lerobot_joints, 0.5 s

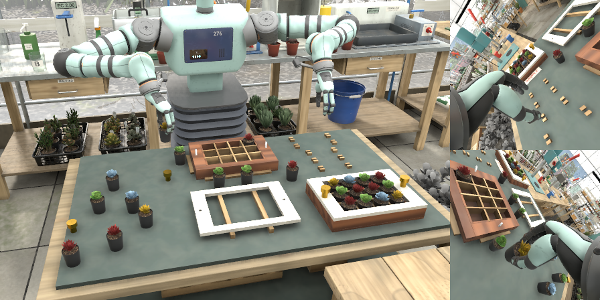R joints 52 73 -42 126 83 -77 61, 465 -205 139, 0 0 -100, 90 44 -1, 32, tips 13 16 105, 17 60 106, 3 61 105. L joints 60 85 -48 120 85 -78 78, 501 299 173, 0 0 -100, -100 0 1, 50, tips 13 -8 105, 18 -71 106, 3 -70 105. Torso joints 237. Base. Camera 1617 -262 699, -85 18 -49, 21 98 0
{"right_j1.pos": 52.0, "right_j2.pos": 73.4, "right_j3.pos": -41.7, "right_j4.pos": 126.4, "right_j5.pos": 83.3, "right_j6.pos": -77.3, "right_j7.pos": 60.8, "right_grip.pos": 40, "right_thumb_x.pos": 13.0, "right_thumb_y.pos": 16.1, "right_thumb_z.pos": 104.7, "right_index_x.pos": 17.5, "right_index_y.pos": 60.5, "right_index_z.pos": 105.5, "right_middle_x.pos": 3.2, "right_middle_y.pos": 61.2, "right_middle_z.pos": 105.5, "left_j1.pos": 59.8, "left_j2.pos": 85.3, "left_j3.pos": -48.1, "left_j4.pos": 120.3, "left_j5.pos": 85.3, "left_j6.pos": -78.5, "left_j7.pos": 78.3, "left_grip.pos": 62, "left_thumb_x.pos": 12.6, "left_thumb_y.pos": -7.9, "left_thumb_z.pos": 104.7, "left_index_x.pos": 18.2, "left_index_y.pos": -70.7, "left_index_z.pos": 105.9, "left_middle_x.pos": 3.1, "left_middle_y.pos": -70.2, "left_middle_z.pos": 105.4, "t1.pos": 236.7, "forward.pos": 0.0, "left.pos": 0.0, "turn_left.pos": 0.0}

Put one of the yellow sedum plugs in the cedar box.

{"right_j1.pos": 61.9, "right_j2.pos": 53.7, "right_j3.pos": -50.6, "right_j4.pos": 122.4, "right_j5.pos": 81.7, "right_j6.pos": -82.3, "right_j7.pos": 57.5, "right_grip.pos": 22, "right_thumb_x.pos": 13.8, "right_thumb_y.pos": 23.6, "right_thumb_z.pos": 103.7, "right_index_x.pos": 17.0, "right_index_y.pos": 55.3, "right_index_z.pos": 104.2, "right_middle_x.pos": 3.4, "right_middle_y.pos": 58.3, "right_middle_z.pos": 104.9, "left_j1.pos": 59.8, "left_j2.pos": 85.4, "left_j3.pos": -48.1, "left_j4.pos": 120.5, "left_j5.pos": 85.3, "left_j6.pos": -78.5, "left_j7.pos": 78.4, "left_grip.pos": 62, "left_thumb_x.pos": 12.6, "left_thumb_y.pos": -8.3, "left_thumb_z.pos": 104.7, "left_index_x.pos": 18.2, "left_index_y.pos": -70.5, "left_index_z.pos": 105.9, "left_middle_x.pos": 3.1, "left_middle_y.pos": -70.3, "left_middle_z.pos": 105.5, "t1.pos": 236.7, "forward.pos": 0.0, "left.pos": 0.0, "turn_left.pos": 0.0}
